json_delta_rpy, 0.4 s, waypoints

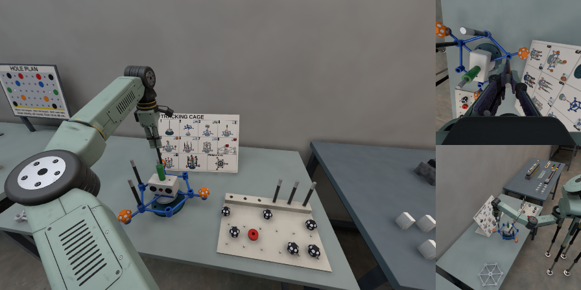R 828 84 233, 0 1 -100, 99 -15 0, 9. Base. Camera 242 -22 581, 81 -21 -55, -25 -97 0

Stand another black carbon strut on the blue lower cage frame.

{"arm": {"position": {"x": 2.4, "y": 2.6, "z": -6.3}, "rotation": {"roll": 0.3, "pitch": -0.2, "yaw": 0.0}, "grip": 0.00}}
